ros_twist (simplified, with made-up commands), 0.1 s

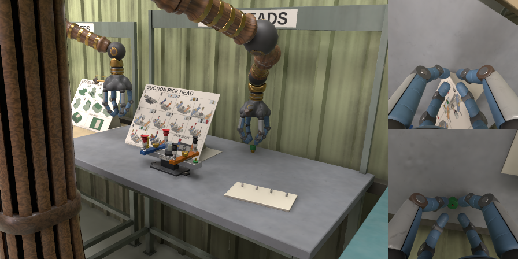R 819 -213 60, 0 0 -100, 56 83 0, 35, tips 0 -27 179, 28 0 179, 0 28 179, -28 0 179. L 525 346 138, 0 0 -100, 33 94 0, 25, tips 0 22 178, 23 0 179, 0 -22 178, -22 0 179. Base. Camera -524 -940 507, 76 60 -26, 63 -78 3

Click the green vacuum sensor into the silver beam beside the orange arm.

right_twist: {linear: {x: 0.002, y: 0.002, z: -0.030}, angular: {x: 0.00, y: 0.00, z: 0.00}}
right_gripper: {position: 0.036}
right_thumb: {thumb_x: 0.000, thumb_y: 0.000, thumb_z: 0.000}
right_index: {index_x: 0.000, index_y: 0.000, index_z: 0.000}
right_middle: {middle_x: 0.000, middle_y: 0.000, middle_z: 0.000}
right_ring: {ring_x: 0.000, ring_y: 0.000, ring_z: 0.000}
left_twist: {linear: {x: 0.000, y: 0.000, z: 0.000}, angular: {x: 0.00, y: 0.00, z: 0.00}}
left_gripper: {position: 0.025}
left_thumb: {thumb_x: 0.000, thumb_y: 0.000, thumb_z: 0.000}
left_index: {index_x: 0.000, index_y: 0.000, index_z: 0.000}
left_middle: {middle_x: 0.000, middle_y: 0.000, middle_z: 0.000}
left_ring: {ring_x: 0.000, ring_y: 0.000, ring_z: 0.000}
cmd_vel: {linear: {x: 0.000, y: 0.000}, angular: {z: 0.00}}
